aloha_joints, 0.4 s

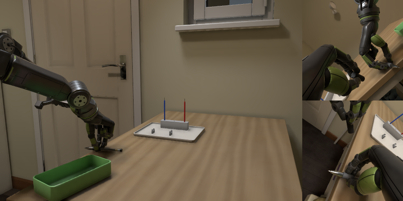R joints 85 1 -117 59 -52 33 137, 521 111 14, -1 1 -100, 17 98 1, 6, tips 12 35 124, 24 54 123, 7 58 125, -10 43 56, -22 42 51. L joints 2 59 -37 128 -30 -34 71, 453 197 83, 67 -11 -74, -67 33 -66, 6, tips 16 -35 124, 24 -55 125, 7 -55 125, -10 -43 56, -22 -42 51. Torso joints 368. Base. Camera 929 -666 317, -27 95 -17, 96 27 -2
[0.042, 1.021, -0.650, 2.235, -0.531, -0.601, 1.244, 0.06, 0.016, -0.035, 0.124, 0.024, -0.055, 0.125, 0.007, -0.055, 0.125, -0.010, -0.043, 0.056, -0.022, -0.042, 0.051, 1.490, 0.017, -2.045, 1.023, -0.902, 0.569, 2.396, 0.06, 0.012, 0.035, 0.124, 0.024, 0.054, 0.123, 0.007, 0.058, 0.125, -0.010, 0.043, 0.056, -0.022, 0.042, 0.051, 0.368, 0.000, 0.000, 0.000]

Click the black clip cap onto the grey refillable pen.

[-0.297, 0.685, -0.502, 2.122, -1.491, -0.563, 1.755, 0.00, 0.016, -0.044, 0.121, 0.022, -0.050, 0.123, 0.006, -0.050, 0.123, -0.010, -0.043, 0.056, -0.021, -0.041, 0.051, 1.464, 0.014, -2.044, 1.002, -0.904, 0.569, 2.377, 0.00, 0.018, 0.066, 0.111, 0.021, 0.044, 0.119, 0.005, 0.043, 0.118, -0.010, 0.043, 0.056, -0.022, 0.042, 0.051, 0.369, 0.000, 0.000, 0.000]
